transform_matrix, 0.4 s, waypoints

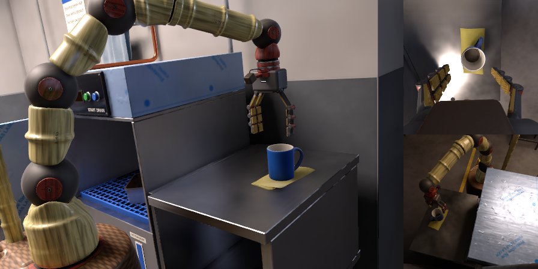R 585 -281 1054, 0 0 -100, -10 -100 0, 108. Camera -254 -806 1298, 70 68 -23, 67 -73 -12
matrix: 0.995 -0.099 -0.004 0.585 -0.099 -0.995 0.001 -0.281 -0.004 0.000 -1.000 1.054; gripper: 0.108

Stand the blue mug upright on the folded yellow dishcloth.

matrix: 0.995 -0.099 -0.006 0.557 -0.099 -0.995 0.002 -0.266 -0.006 -0.001 -1.000 1.090
